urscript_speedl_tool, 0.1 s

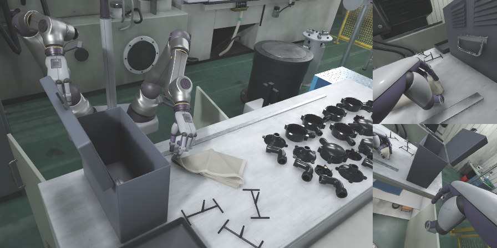R -396 584 954, 1 100 1, 29 1 -96, 25, tips 17 18 137, 25 84 138, 5 36 99, -11 31 88. L 17 719 842, -22 93 -31, -50 17 85, 19, tips 17 -22 137, 25 -80 138, 6 -36 98, -11 -31 88. Camera 764, 4 57 82, 100 -8 0

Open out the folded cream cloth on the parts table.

speedl(in_tool([0.229, 0.079, 0.053, 0.03, 0.09, -0.06]), a=5) # right
rq_move(194) # right
set_thumb([0.000, 0.000, 0.000]) # right
set_index([0.000, 0.000, 0.000]) # right
set_middle([0.000, 0.000, 0.000]) # right
set_ring([0.000, 0.000, 0.000]) # right
speedl(in_tool([-0.028, -0.083, -0.126, 0.07, -0.08, 0.04]), a=5) # left
rq_move(207) # left
set_thumb([0.000, 0.000, 0.000]) # left
set_index([0.000, 0.000, 0.000]) # left
set_middle([0.000, 0.000, 0.000]) # left
set_ring([0.000, 0.000, 0.000]) # left
